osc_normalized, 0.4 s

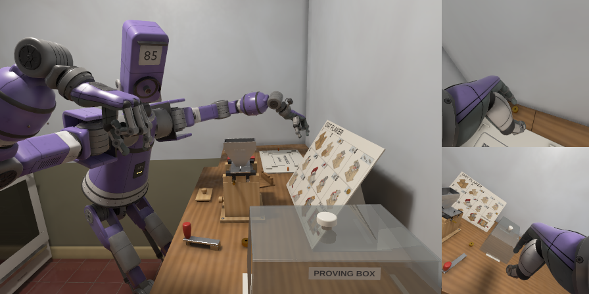R 487 -340 319, 19 9 -98, 89 41 21, 17, tips 15 24 124, 15 69 125, 7 43 74, -10 40 66. L 515 631 147, 36 -13 -92, -33 -94 0, 26, tips 15 -18 124, 15 -75 126, 6 -43 74, -10 -40 66. Base. Camera 911 -657 437, -55 79 -25, 83 56 -6

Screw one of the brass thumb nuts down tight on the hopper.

[0.000, 0.000, 0.000, 0.000, 0.000, 0.000, 0.65, 0.000, 0.000, 0.000, 0.000, 0.000, 0.000, 0.000, 0.000, 0.000, 0.000, 0.000, 0.000, -0.006, 0.349, -0.393, -0.012, -0.028, 0.181, 0.46, 0.000, 0.000, 0.000, 0.000, 0.000, 0.000, 0.000, 0.000, 0.000, 0.000, 0.000, 0.000, 0.000, 0.000, 0.000]
